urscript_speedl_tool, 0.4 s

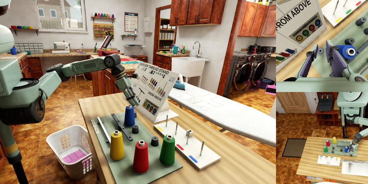R -10 338 745, 49 87 -12, -23 0 -97, 25. Base. Camera 448, 1 36 93, 100 -2 0

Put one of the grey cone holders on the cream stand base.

speedl(in_tool([-0.060, -0.012, 0.043, 0.00, 0.00, -0.01]), a=5)
rq_move(159)
set_base([0.000, 0.000, 0.000])
